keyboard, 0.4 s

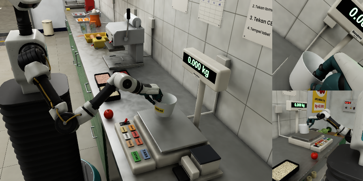R 96 614 972, 32 94 13, 89 -34 31, 0, tips 15 37 124, 24 51 126, 6 54 125, -10 43 58, -21 41 53. Camera 819, 0 49 87, 100 0 0

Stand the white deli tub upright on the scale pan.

> d9 f16 s45 e8 x1
